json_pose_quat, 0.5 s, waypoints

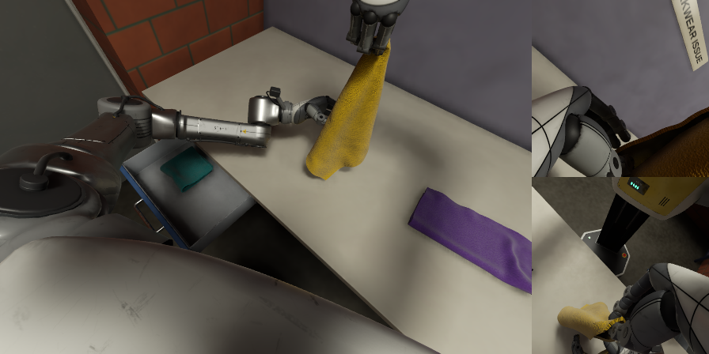R 545 -1 1238, 47 -9 -88, -86 19 -48, 0, tips 18 45 133, 24 61 136, 7 56 134, -11 53 131. L 605 -4 1002, -37 -93 0, -93 37 0, 17, tips 16 -35 134, 25 -67 135, 7 -68 135, -11 -66 131. Base. Head 22 58. Camera 120 27 1430, 49 20 -85, 37 -93 0
{"right": {"position": [0.545, -0.001, 1.238], "rotation": [0.160, -0.609, 0.754, -0.187], "gripper": 0.000, "thumb": [0.018, 0.045, 0.133], "index": [0.024, 0.061, 0.136], "middle": [0.007, 0.056, 0.134], "ring": [-0.011, 0.053, 0.131]}, "left": {"position": [0.605, -0.004, 1.002], "rotation": [0.585, 0.396, -0.584, 0.399], "gripper": 0.017, "thumb": [0.016, -0.035, 0.134], "index": [0.025, -0.067, 0.135], "middle": [0.007, -0.068, 0.135], "ring": [-0.011, -0.066, 0.131]}, "base": [0.000, 0.000, 0.000], "head": [0.384, 1.011]}

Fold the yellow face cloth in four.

{"right": {"position": [0.545, -0.001, 1.239], "thumb": [0.019, 0.062, 0.126], "index": [0.023, 0.048, 0.131], "middle": [0.006, 0.052, 0.132]}, "left": {"position": [0.606, -0.004, 1.002], "gripper": 0.012, "thumb": [0.016, -0.037, 0.134], "index": [0.024, -0.065, 0.134], "middle": [0.007, -0.065, 0.135], "ring": [-0.011, -0.063, 0.131]}}
